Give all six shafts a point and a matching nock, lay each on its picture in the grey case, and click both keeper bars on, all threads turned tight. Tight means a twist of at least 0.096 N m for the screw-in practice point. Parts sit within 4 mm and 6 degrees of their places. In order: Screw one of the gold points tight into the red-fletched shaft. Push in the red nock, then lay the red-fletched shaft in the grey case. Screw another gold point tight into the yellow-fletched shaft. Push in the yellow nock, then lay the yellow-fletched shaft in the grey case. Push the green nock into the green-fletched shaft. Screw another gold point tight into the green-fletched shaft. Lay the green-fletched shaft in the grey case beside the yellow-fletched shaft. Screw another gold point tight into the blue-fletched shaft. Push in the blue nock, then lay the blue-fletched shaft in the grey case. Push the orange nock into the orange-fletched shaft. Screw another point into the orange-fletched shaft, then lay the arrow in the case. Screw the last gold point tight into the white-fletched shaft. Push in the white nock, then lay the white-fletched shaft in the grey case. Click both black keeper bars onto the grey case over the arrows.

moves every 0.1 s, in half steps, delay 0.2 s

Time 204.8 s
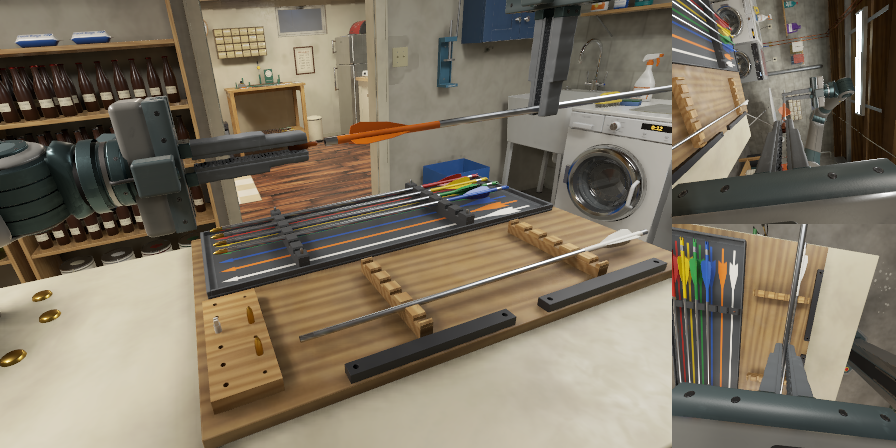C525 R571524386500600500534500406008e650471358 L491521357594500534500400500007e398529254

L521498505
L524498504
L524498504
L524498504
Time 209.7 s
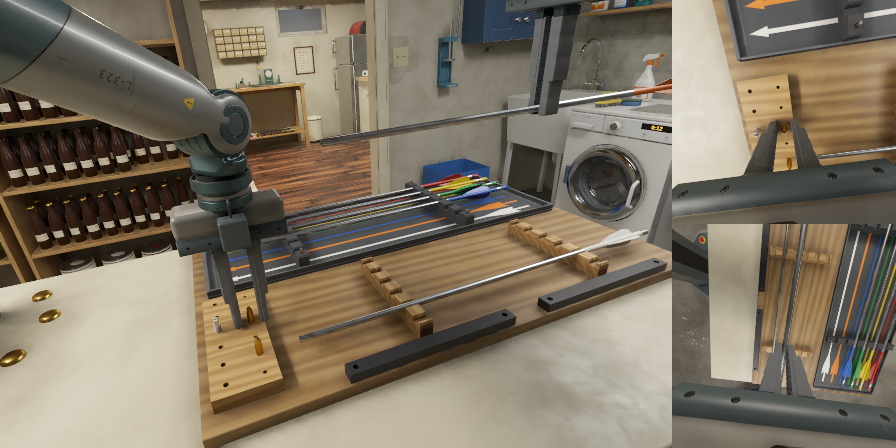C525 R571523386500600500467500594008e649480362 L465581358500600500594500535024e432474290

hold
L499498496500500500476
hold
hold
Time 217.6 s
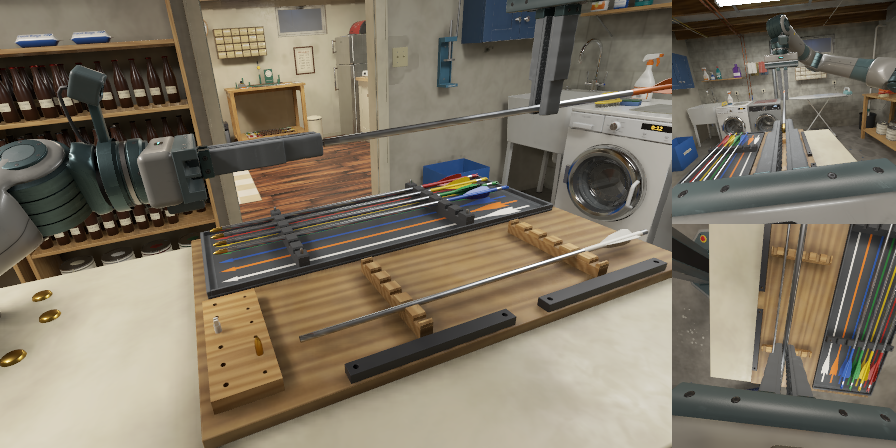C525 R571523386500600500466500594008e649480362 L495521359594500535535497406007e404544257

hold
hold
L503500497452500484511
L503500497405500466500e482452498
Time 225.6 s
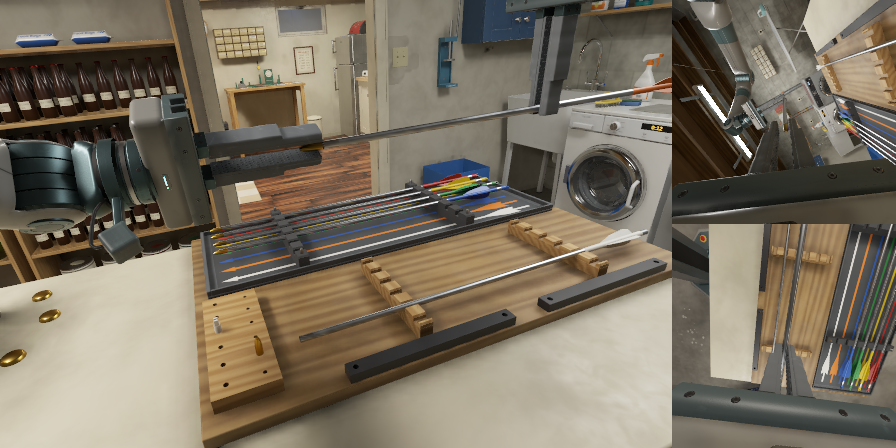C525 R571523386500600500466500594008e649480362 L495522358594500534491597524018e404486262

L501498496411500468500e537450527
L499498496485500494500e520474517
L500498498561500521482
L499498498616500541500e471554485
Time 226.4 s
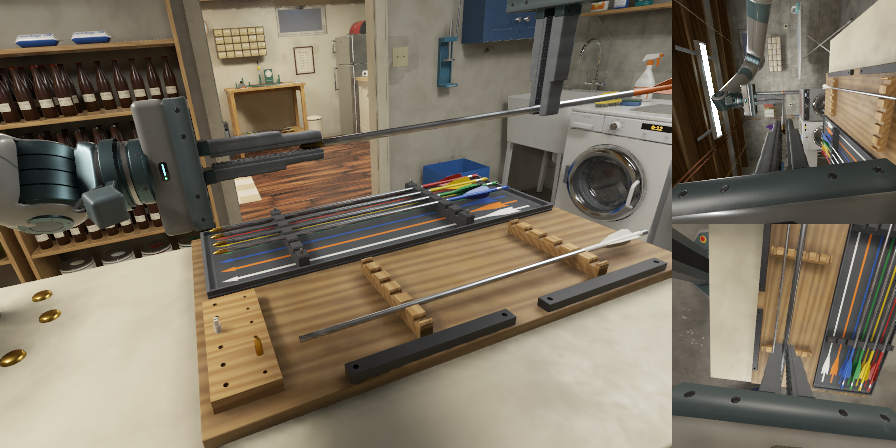C525 R571523386500600499466500594008e649480362 L495522359594500534500600500007e406482264

L500498498647500555500e481566487
L499498498647500555500
L499498498648500553500
L499498498648500553500
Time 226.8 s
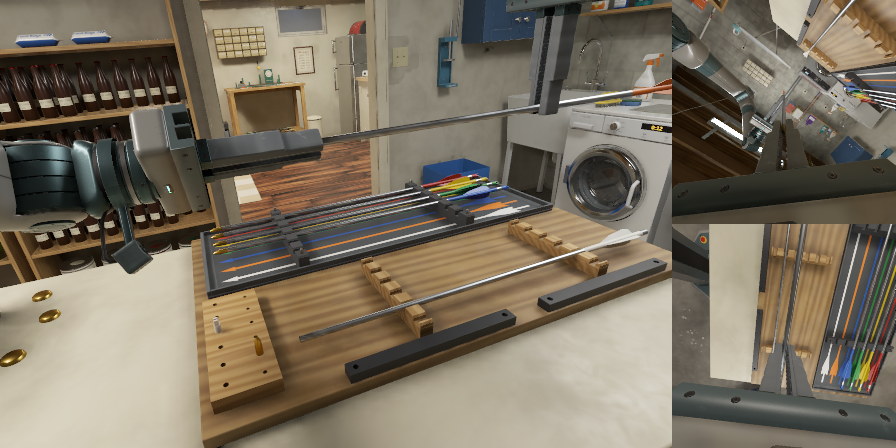C525 R571523386500600499466500594008e649480362 L495522358594500534473562574007e401494260

L499498496648500553500
L499498496648500553500
L499498496648500553500e498572493
L499498496648500553500
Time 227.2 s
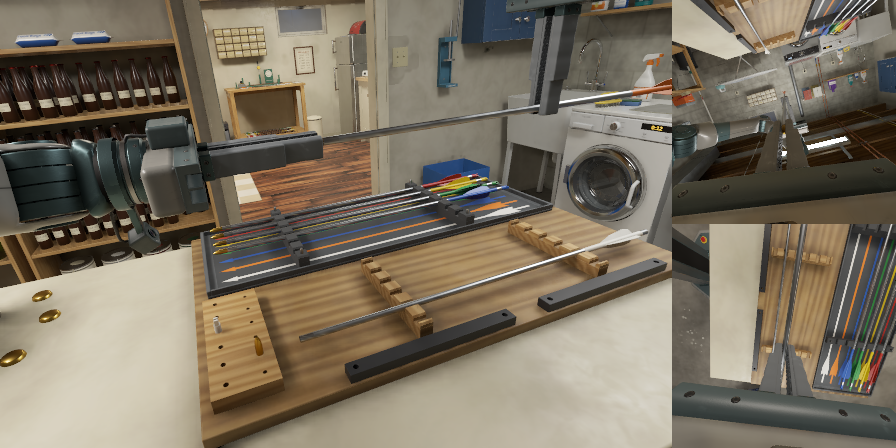C525 R571523386500600499466500594008e649480362 L495522359594500534467476591007e398506258

L500498498646500552500
L500498498646502552500
L501498496646502552500
L499498496648502553500e514572503
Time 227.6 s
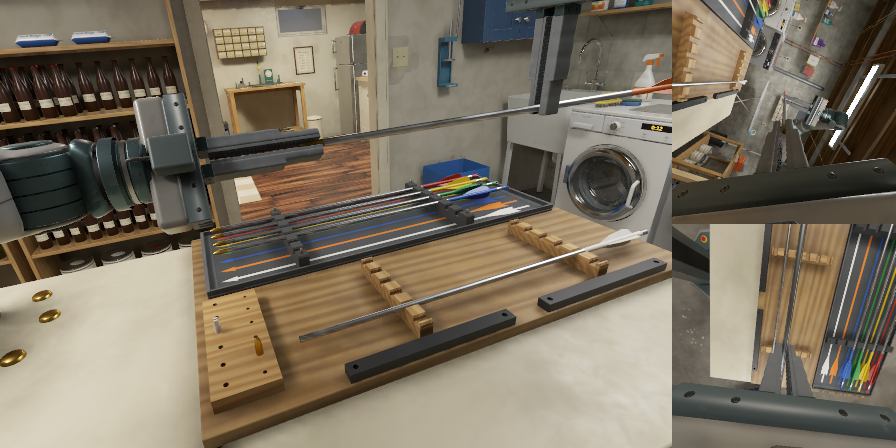C525 R571523386500600499465501594008e649480362 L495522358594500535486409539007e398518257

L499498496648502553500
L499498496648500553500
L499498496646500552500
L501498496646502552500
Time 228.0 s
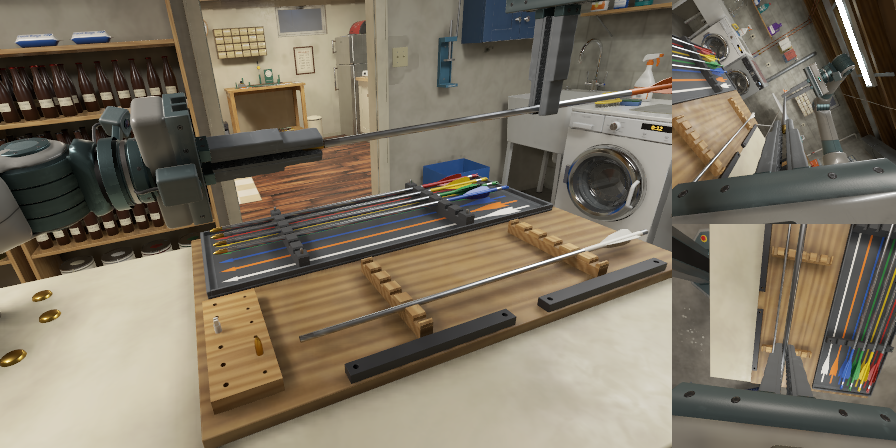C525 R571523386500600499465501594008e649480362 L495522358594500534516411458007e400530257

L499498498636502550500e528564511
L499498498597502534500
hold
hold
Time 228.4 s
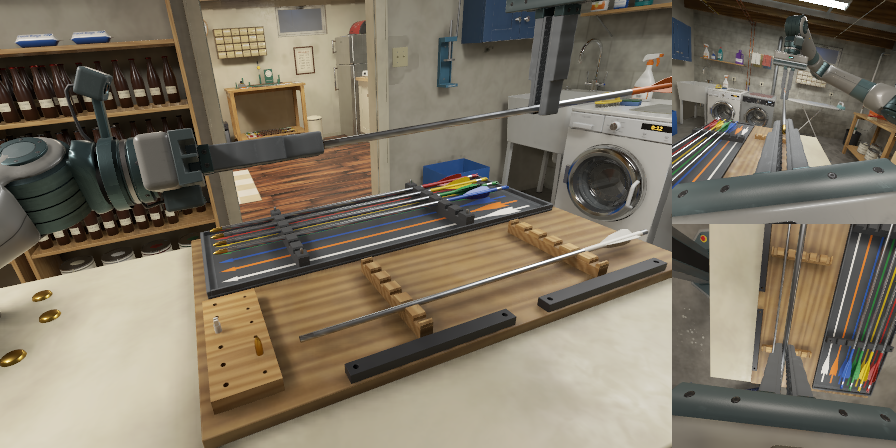C525 R571523386500600500466500594008e649480362 L495521358594500534534478408007e403542257

L499498496
hold
L499498496500500500511
L499498496472500489500
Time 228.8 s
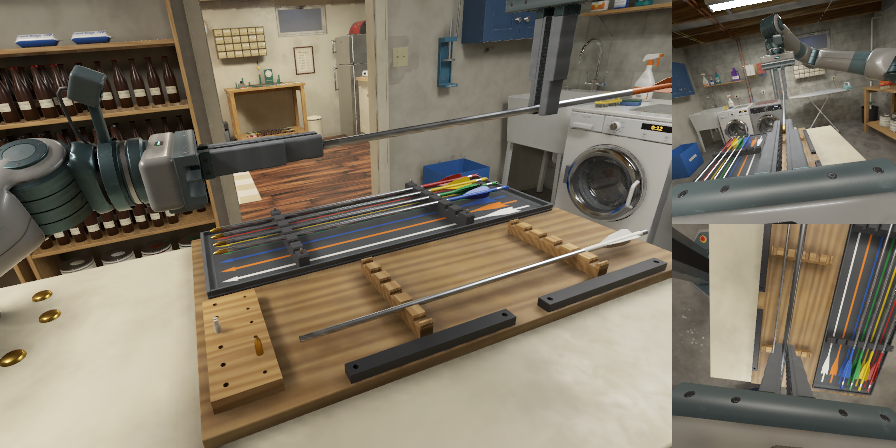C525 R571523386500600500466500594008e649480362 L495522359594500534534502406007e405545258

L499498496426500474500
L501498496385500457500
L500498498364500450500e476434496
L500498498356500448500
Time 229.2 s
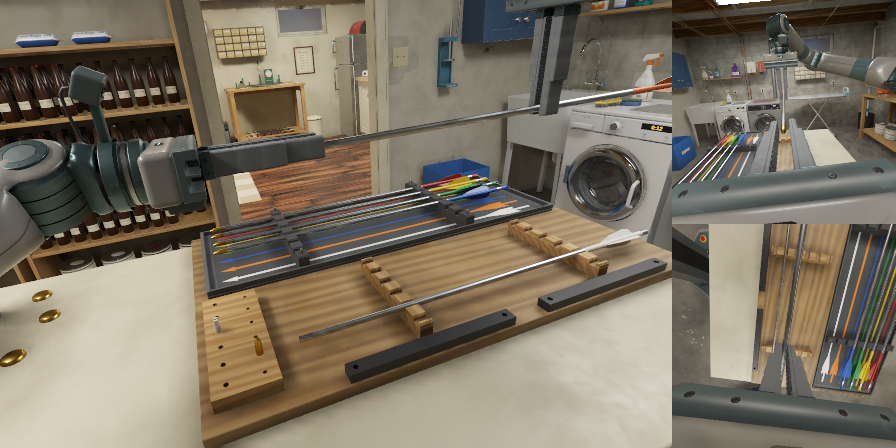C525 R571523386500600500466500594008e649480362 L495522358594500534534486407018e404543257

L499498498354500448500
L497498497352500447500
L499498496352500447500
L499498498352500447500e489424502
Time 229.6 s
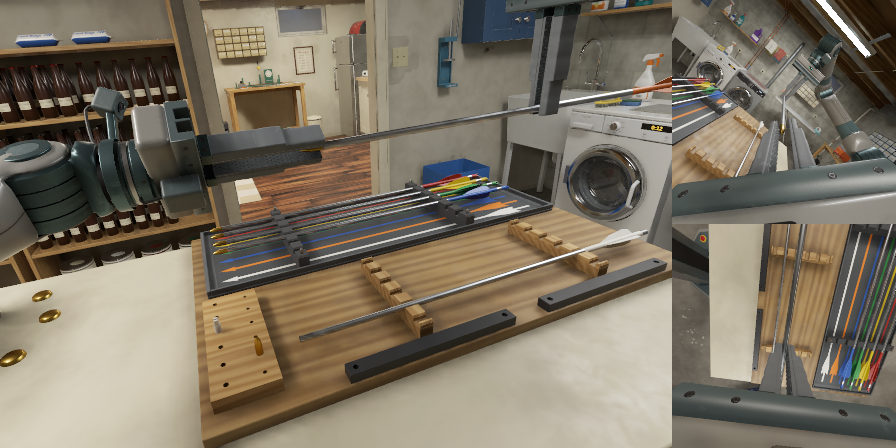C525 R571523386500600500466500594008e649480362 L495522359594500534518416449018e400532257

L499498498354500448500
L499498498354500448500
L499498498354500448500
L499498496354500448500
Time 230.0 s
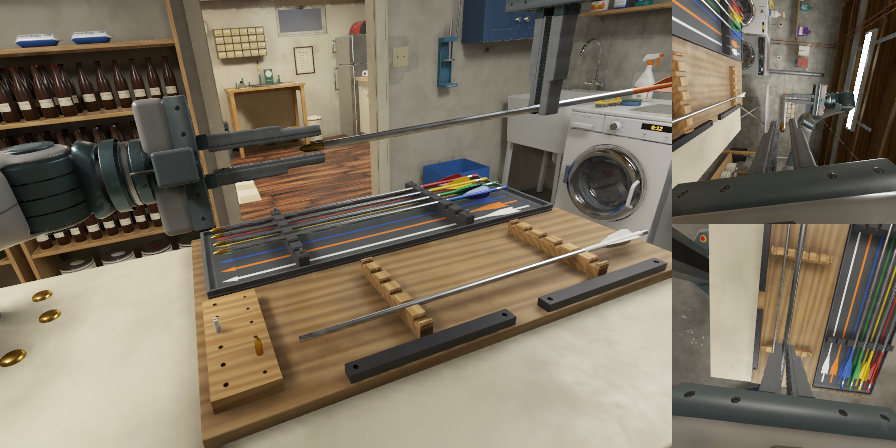C525 R571523386500600500466500594008e649480362 L495522359594499534489405530018e398520257

L501498496354500448500
L501498496354500448500e509420513
L500498498352502447500
L499498498352502447500
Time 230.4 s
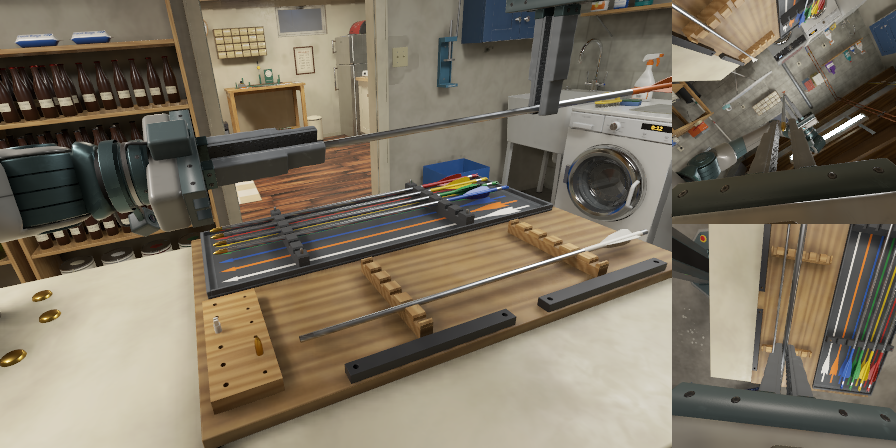C525 R571523386500600500466500594008e649480362 L495522359594499534467466588018e398509258

L499498498354502448500
L499498498354500448500
L499498498354500448500
L501498496354500448500e531428526
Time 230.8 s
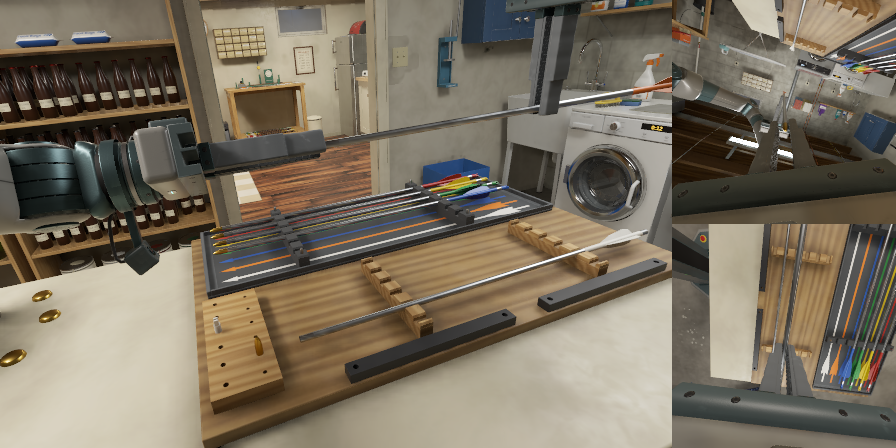C525 R571523386500600500466500594008e649480362 L495522359594500534471553580018e400496260

L501498496354500448500
L501498496362500452500
L499498498373500454500
L501498496392500461500e538446528
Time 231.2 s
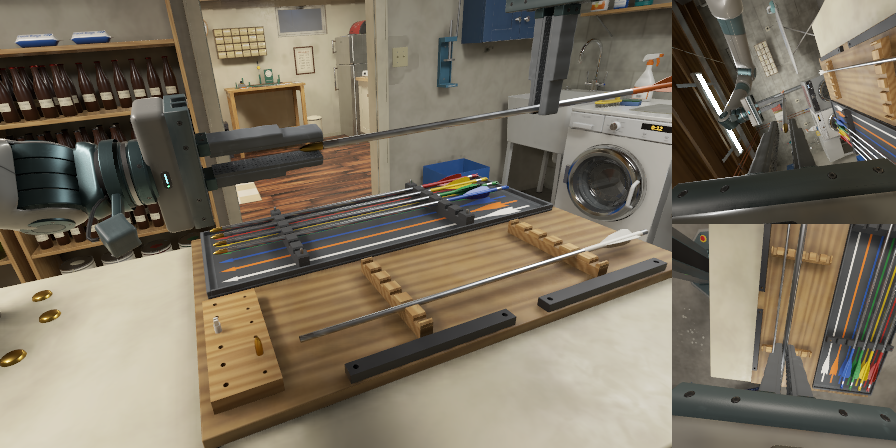C525 R571523386500600500466500594008e649480362 L495522358594500534496599512018e405484263

L499498498462500487500e526470521
L500498498544500515482
L501498496608500539500
L499498496637500548500e460576478
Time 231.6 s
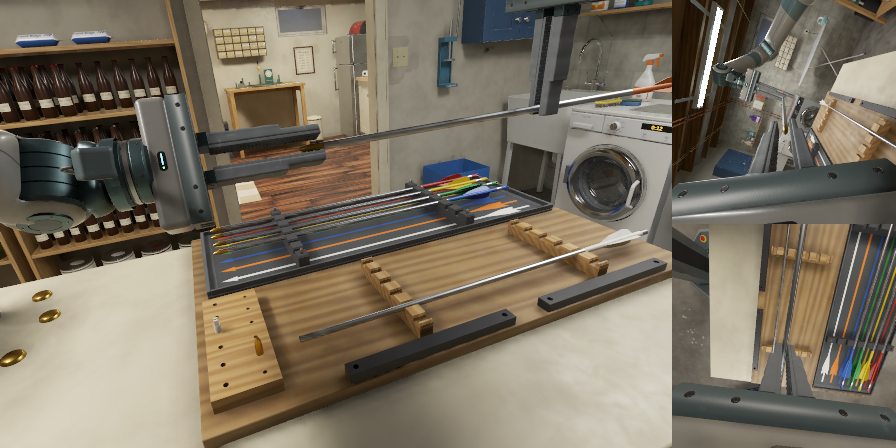C525 R571523386500600500466500594008e649480362 L495522359594500534517587453018e410475267

L497496495646500552500
L499498498646500552500
L499498498647500555500
L500498498647500555500
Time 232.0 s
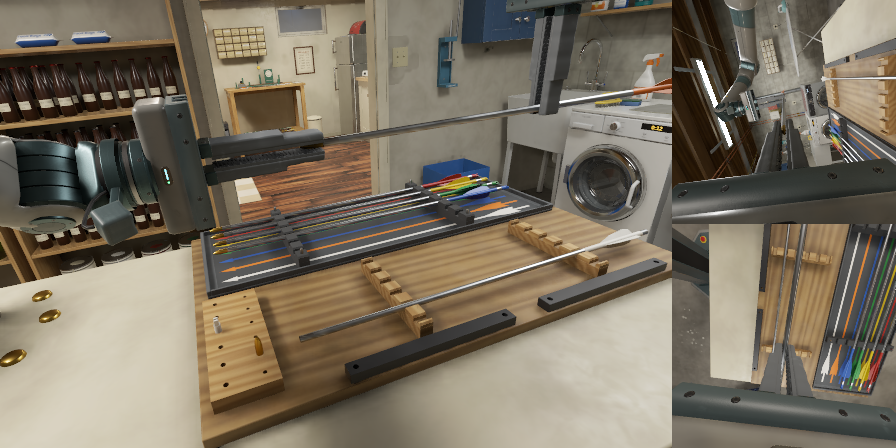C525 R571523386500600500466500594008e649480362 L495522359594500534494598518008e405484263

L499498496647500555500
L499498496648500553500
L499498498648500553500
L499498498646500552500e492570492
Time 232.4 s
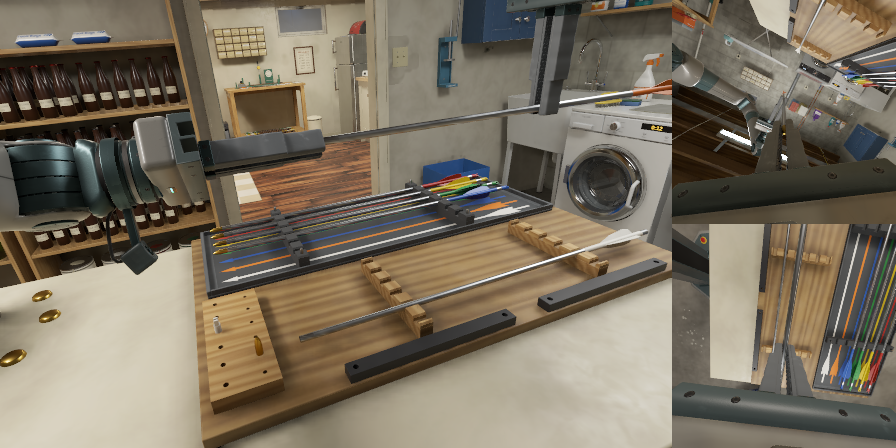C525 R571523386499600499466500594008e649480362 L495522359594500534470546583008e400497260

L499498498646500552500
L501498496646500552500
L501498496648500553500
L499498496648500553500
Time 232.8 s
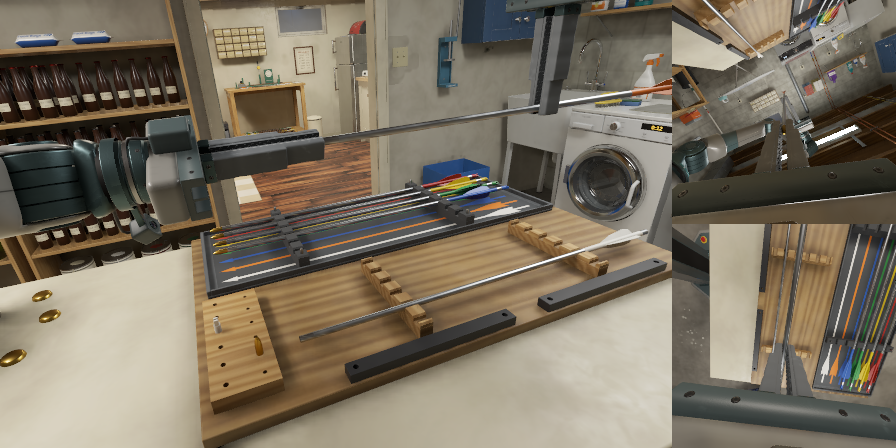C525 R571523386500600499466500594008e649480362 L495522359594500534469460586008e398509258

L499498496648500553500
L499498496646500552500e510572500
L501498496646500552500
L501498496646502552500
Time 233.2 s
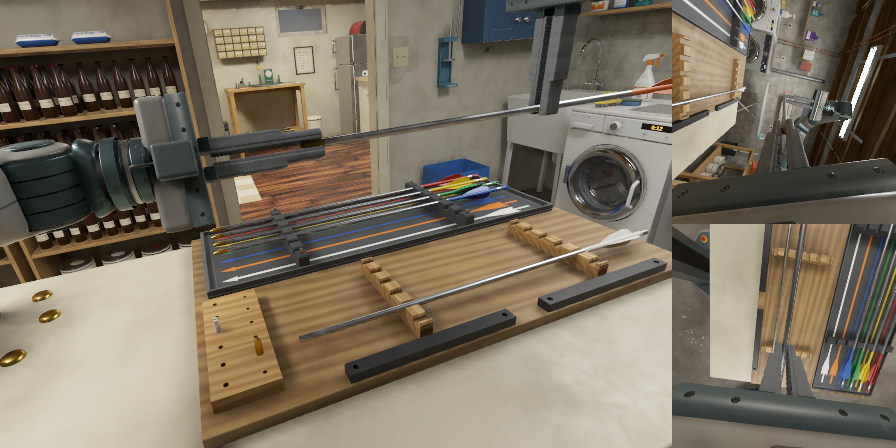C525 R571523386500600499465501594008e649480362 L495521359594500534492403523008e398521257

L501498496647502555500
L499498498647500555500e522568510
L499500498648500553500
L499500498642500551500
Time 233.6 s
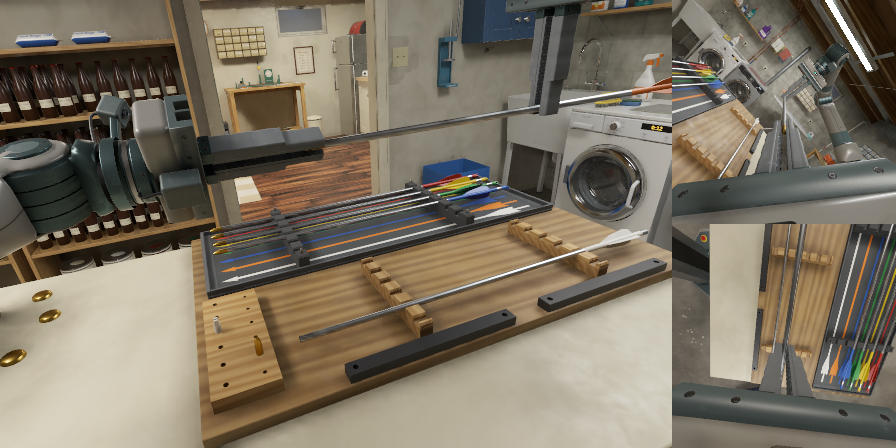C525 R571523386500600499465501594008e649480362 L495521359594500534521420444008e401533257

L499500498604502538500
L499498498559500521500
hold
L499498496
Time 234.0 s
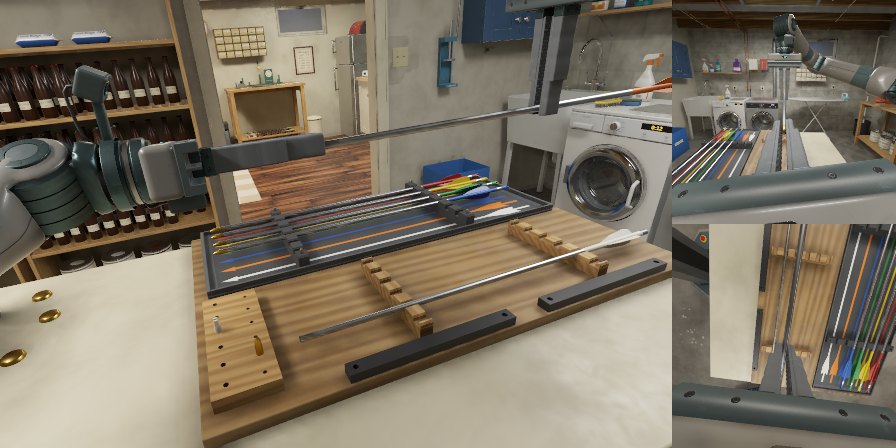C525 R571523386500600500466500594008e649480362 L495522359594500534534491406008e405544258

hold
hold
L499498496452500484510
L499498496405502466500e482450500
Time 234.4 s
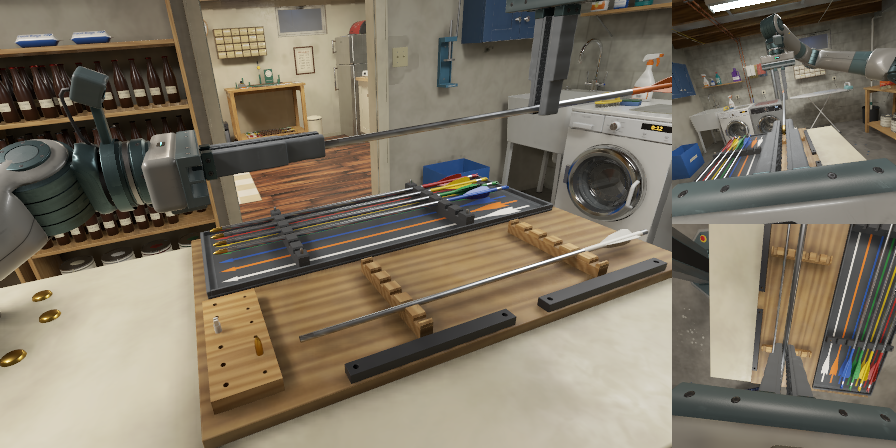C525 R571523386500600500466500594008e649480362 L495522359594500534534502406008e405546258

L499496496371500454500
L499498498358500449500
L499498498354500448500
L499498498352500447500
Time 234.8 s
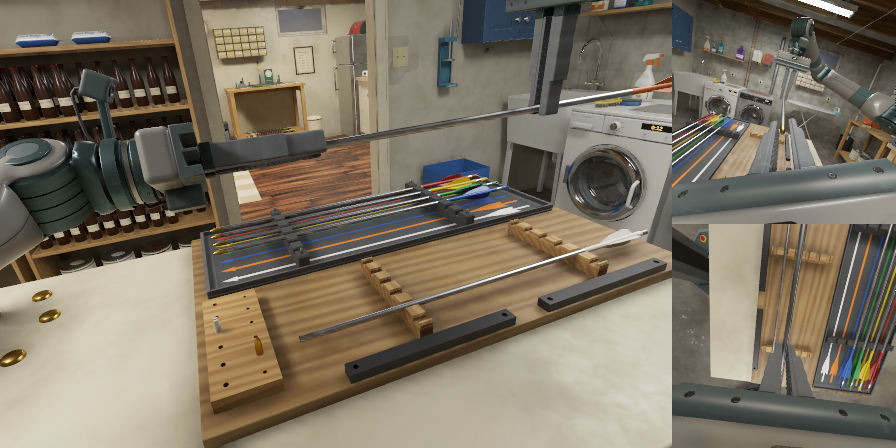C525 R571523386500600500466500594008e649480362 L495522359594500534529450419018e403540258

L499498498354500448500e485422502
L499498496354500448500
L499498498354500448500
L499498498352500449500
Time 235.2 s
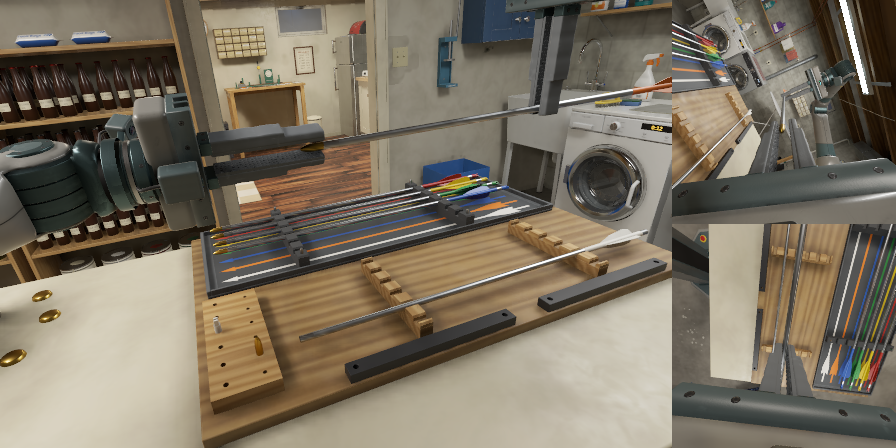C525 R571523386500600500466500594008e649480362 L495522359594500534505401486018e400528257

L499498498352500449500
L499498498354500450500
L499498496354500448500
L499498496354500448500
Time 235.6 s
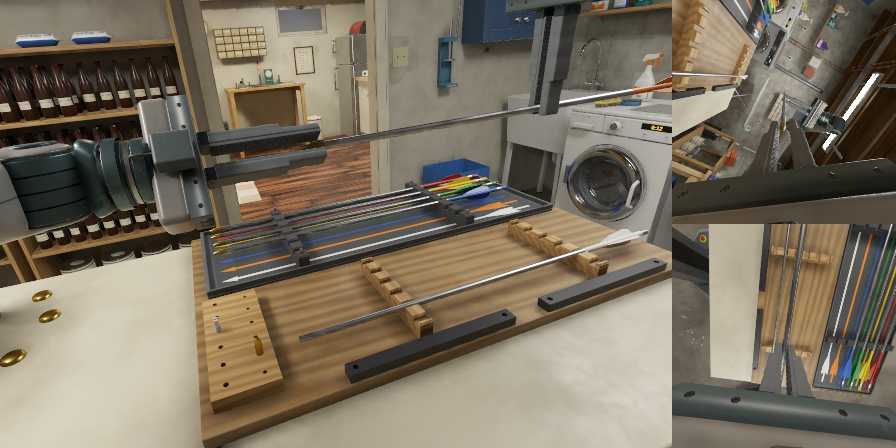C525 R571523386500600500466500594008e649480362 L495521359594500534477427564018e398516258

L499498496354500448500e512424517
L499498498354500448500
L499498498354500448500
L500498498352500447500
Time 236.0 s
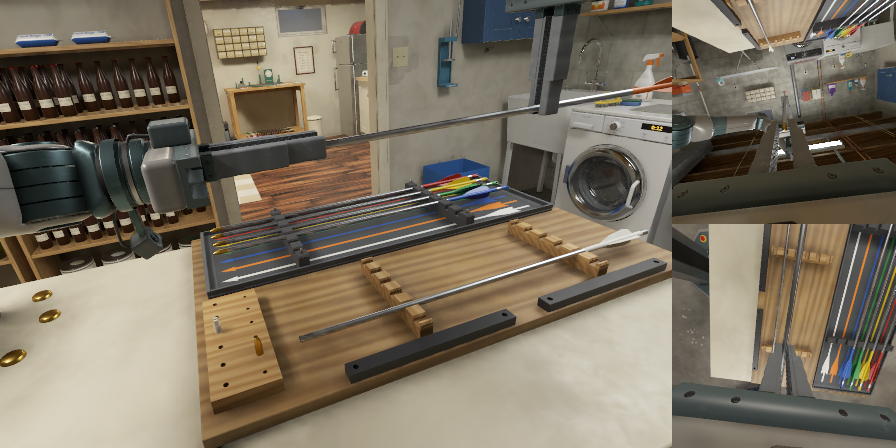C525 R571523386500600500466500594008e649480362 L495522359594500534466508594018e399504259

L499498498352500447500
L499498496354500448500
L499498496354500448500e533430527
L499498496356500448500
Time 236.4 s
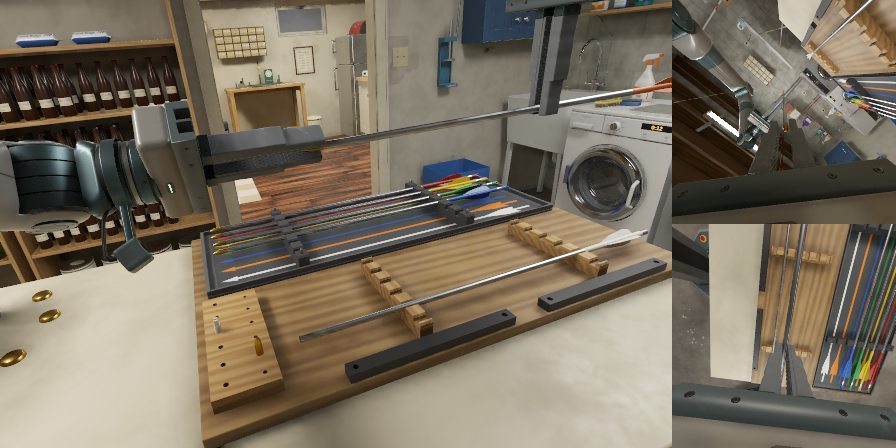C525 R571523386500600500466500594008e649480362 L495522359594500534481583552018e401492261

L500498498367500453500
L500498498381500456500
L500498498413500468500e537452527
L499498496489500495500
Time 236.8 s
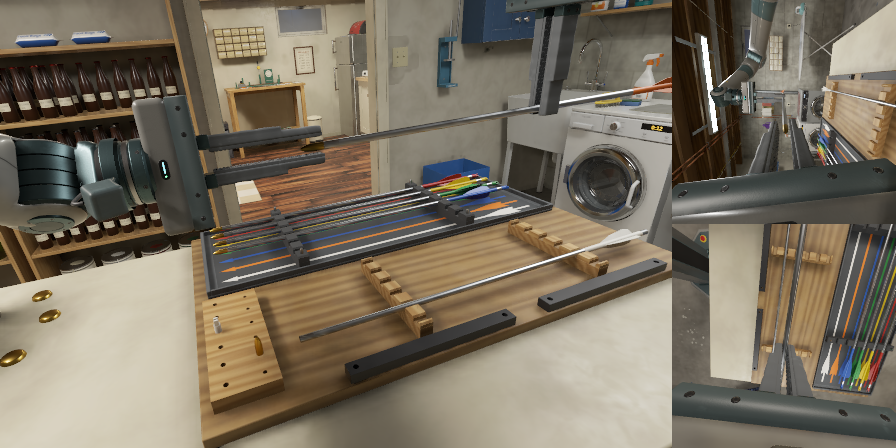C525 R571523386500600500466500594008e649480362 L495522359594500534509597475018e406481264

L499498496566500524482e498510501
L499498496619500544500e469558484
L499498496640502551500
L499498498646500552500
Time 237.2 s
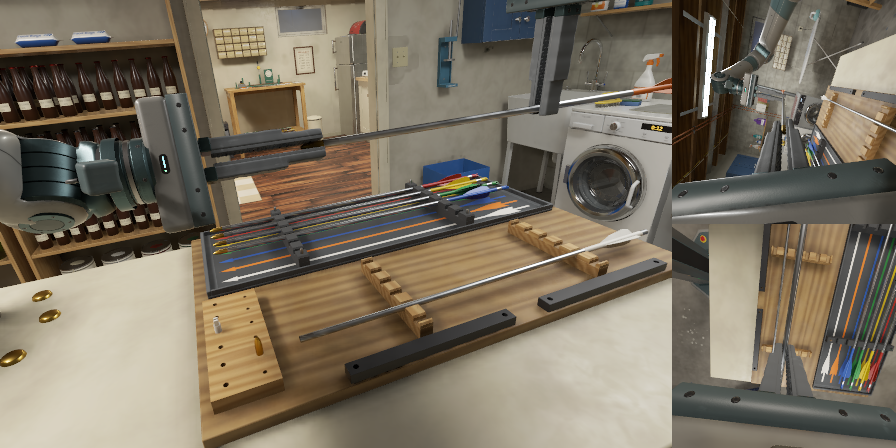C525 R571523386500600500466500594008e649480362 L495522359594500534510596473008e409476266

L499498498648500553500
L500498498648500553500
L500498498647500555500
L499496496647500555500
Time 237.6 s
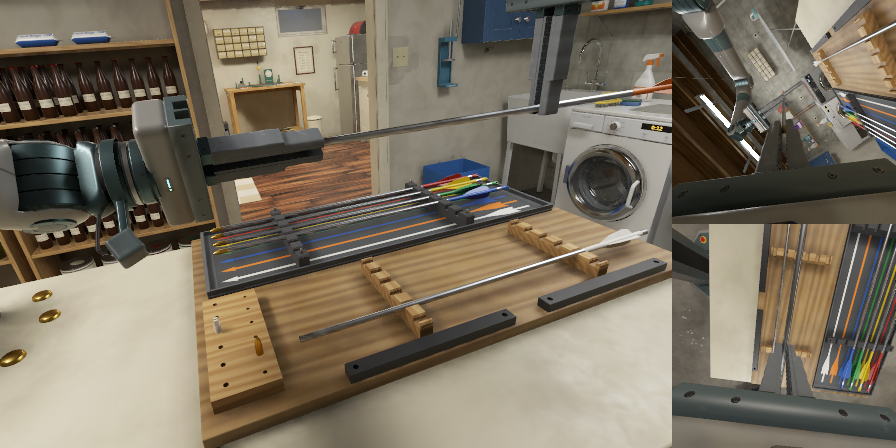C525 R571523386500600499466500594008e649480362 L495522359594500534481583552008e403489262

L499496496648500553500
L499498496648500553500
L499498498648500553500e493572494
L500498498648500553500
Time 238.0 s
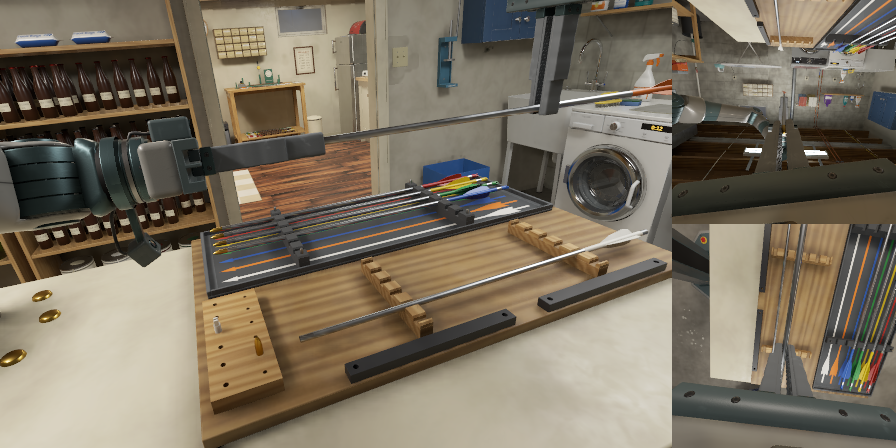C525 R571523386499600499466500594008e649480362 L495522359594500534466508594008e399501259

L500498498646500552500
L501498496646500552500
L499498496646500552500
L499498496648502553500
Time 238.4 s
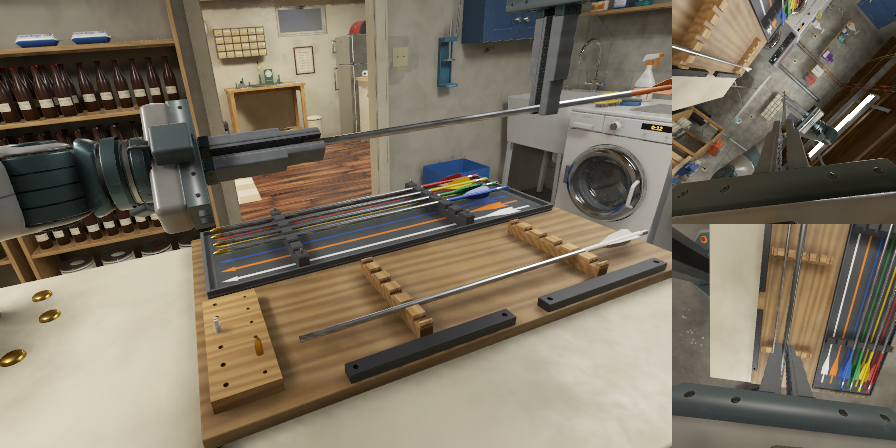C525 R571523386500600499466500594008e649481362 L495522359594500534477427564008e398513258

L501498496648502553500e512570503
L501498496648502553500
L501498496646500552500
L501500496646500552500
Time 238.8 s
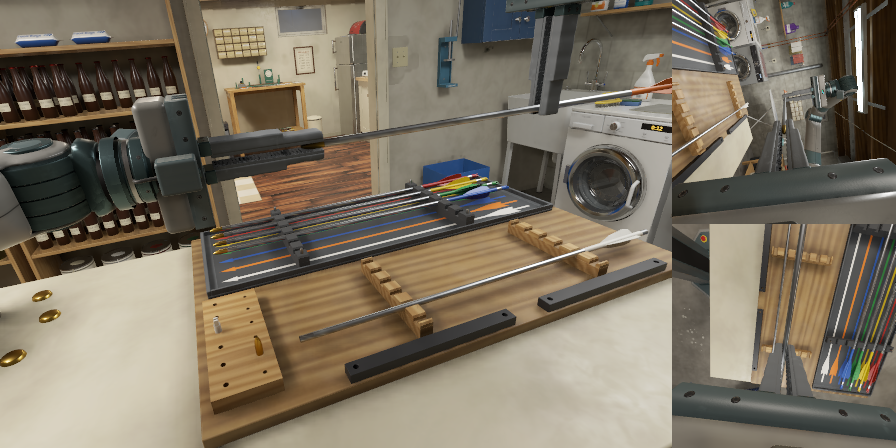C525 R571523386500600499466500594008e649480362 L495521359594500534505401486008e399525257

L499498498646500552500
L499498498648502553500e528572511
L499498498648500553500
L500498498648500553500
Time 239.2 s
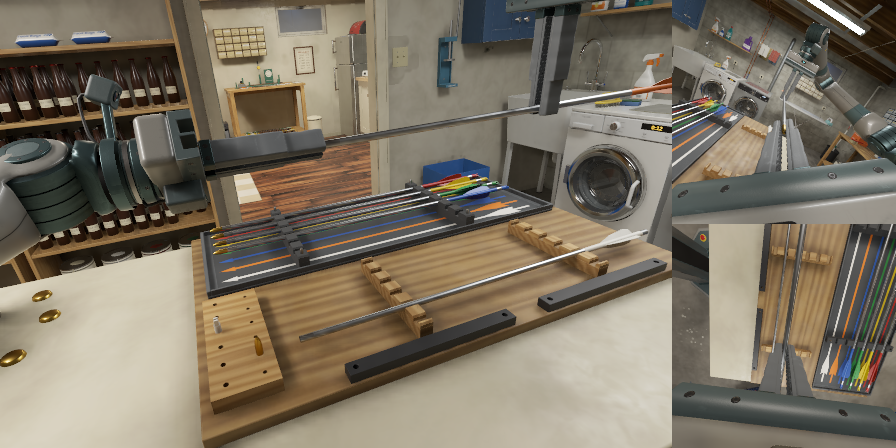C525 R571523386500600500466500594008e649480362 L495522359594500534530450419008e402537257

L501498496636500550500
L499498498602500537500
L499498498564500524500
L499498496532500512500
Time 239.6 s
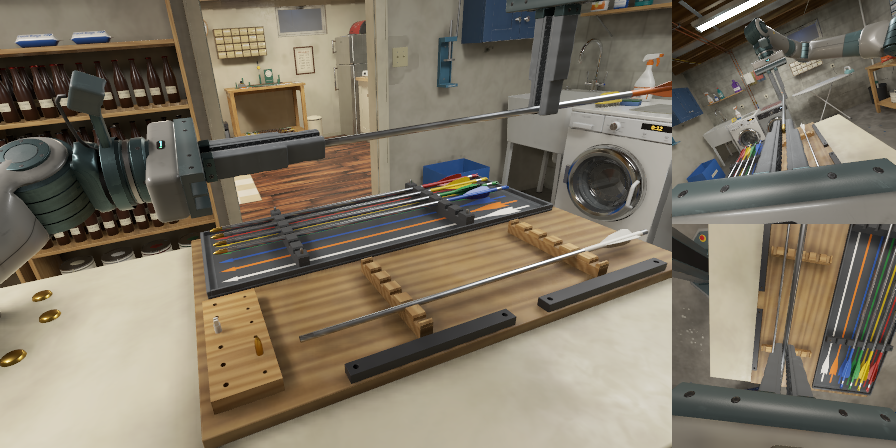C525 R571523386500600500466500594008e649480362 L495521359594500534532533411008e406548259

hold
L501498496
hold
hold
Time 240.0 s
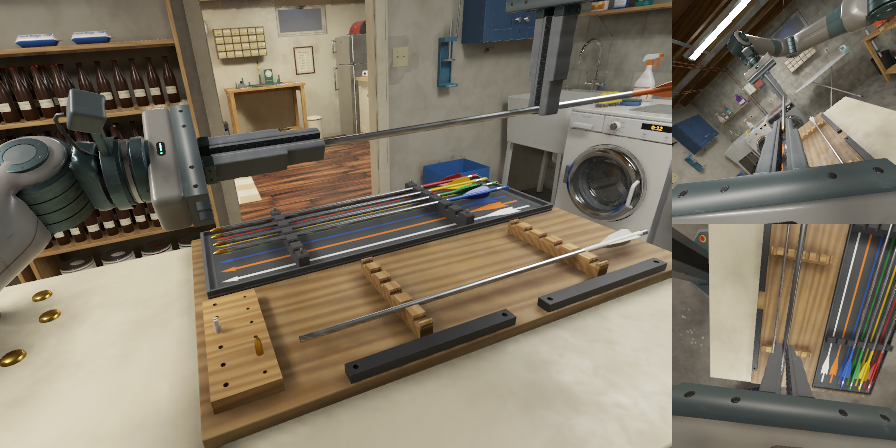C525 R571523386500600500466500594008e649480362 L495522359594501535529552420007e409552259

L499498496453500482510e490478500
L499498496406500465500
L499498496370500452500e471440493
L499498496358500449500
L497498497354500448500
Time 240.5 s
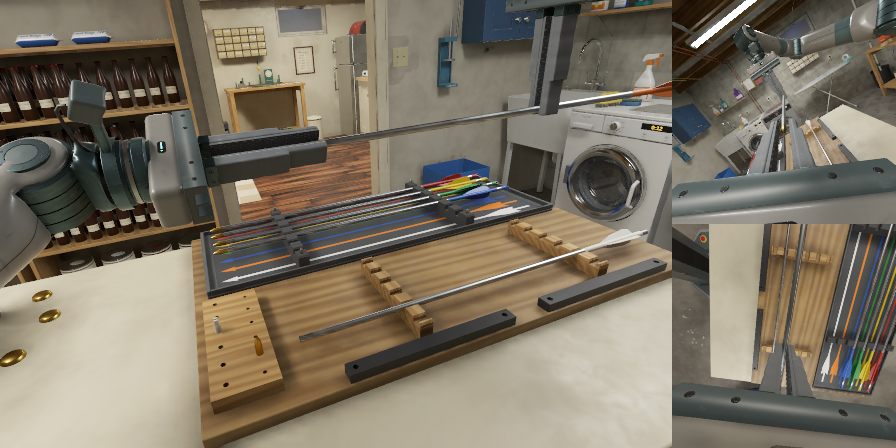C525 R571523386500600499466501594008e649480362 L495522359594500534532532411018e407549259

L497498497354500448500
L497498497354500448500e478426499
L499498498369498454500
L499498498447498481500
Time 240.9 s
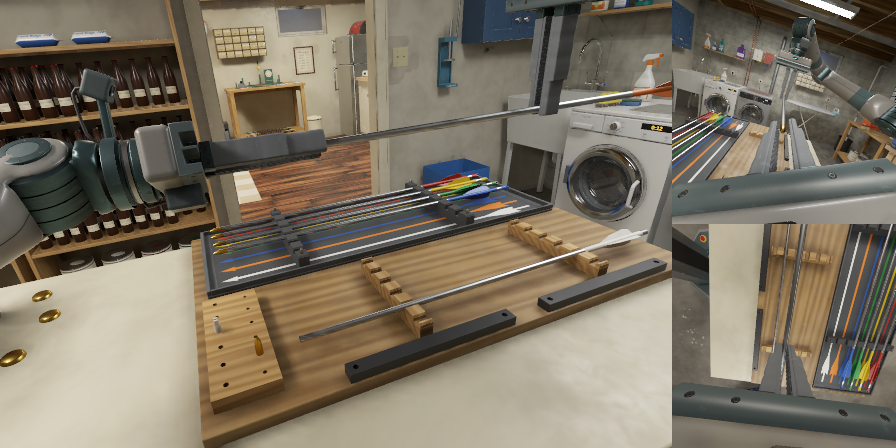C525 R571523386500600500466500594008e649480362 L495522359594500534529448420018e402538257

L499498496538500513482
L499498496606500538500
L499498498636500550500
L500498498646500552500e527570509
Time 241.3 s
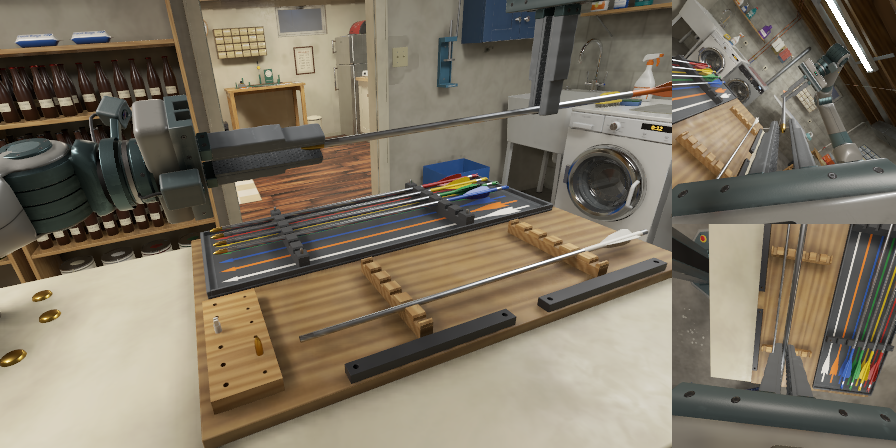C525 R571523386500600500466500594008e649480362 L495522359594500534519416448012e400532257

L500498498648500553500
L500498498648500553500
L499498496642500551500
L499498496610500539500
